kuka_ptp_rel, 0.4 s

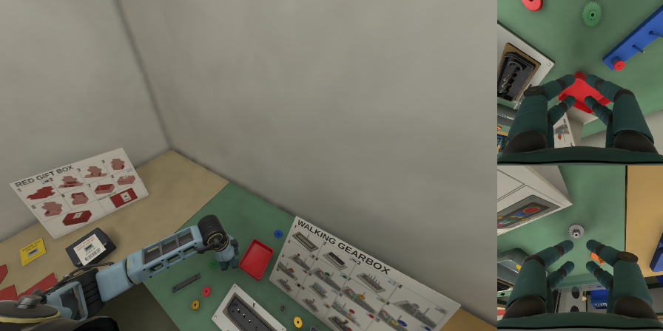R joints 53 92 -123 114 -102 33 -26, 128 -374 54, -22 22 -95, -70 -72 -1, 17, tips 19 -17 131, 19 17 131, -19 17 131, -19 -17 131. L joints 12 38 -46 111 -140 79 65, 365 126 101, 6 -21 -98, 95 30 -1, 14, tips 19 15 131, 19 -15 131, -19 -15 131, -19 15 131. Torso joints 831. Base. Camera 134 15 780, 74 15 -65, 20 -98 0

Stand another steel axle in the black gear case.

R: PTP_REL {A1 -0.02, A2 0.04, A3 -0.02, A4 0.02, A5 -0.04, A6 -0.05, A7 0.00}
R: GRIP(18.0)
L: PTP_REL {A1 6.75, A2 -1.70, A3 3.43, A4 -15.52, A5 5.36, A6 -2.65, A7 -7.36}
L: GRIP(14.2)
